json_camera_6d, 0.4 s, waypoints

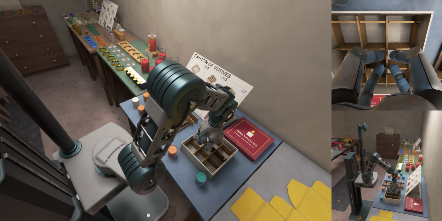R 191 157 720, -6 68 73, 11 -72 68, 24, tips 0 -21 157, 21 0 158, 0 22 157, -21 0 157. Base. Camera 694, 4 -68 -73
{"arm": {"position": [0.191, 0.157, 0.720], "rotation": [-0.992, -0.121, 0.034, 0.111, -0.720, 0.684], "gripper": 0.024, "thumb": [0.000, -0.021, 0.157], "index": [0.021, 0.000, 0.158], "middle": [0.000, 0.022, 0.157], "ring": [-0.021, 0.000, 0.157]}, "base": [0.000, 0.000, 0.000]}

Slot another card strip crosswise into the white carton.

{"arm": {"position": [0.186, 0.117, 0.700], "rotation": [-0.998, -0.026, -0.052, -0.016, -0.729, 0.684], "gripper": 0.023, "thumb": [0.000, -0.020, 0.157], "index": [0.020, 0.000, 0.158], "middle": [0.000, 0.021, 0.158], "ring": [-0.021, 0.000, 0.158]}, "base": [0.000, 0.000, 0.000]}
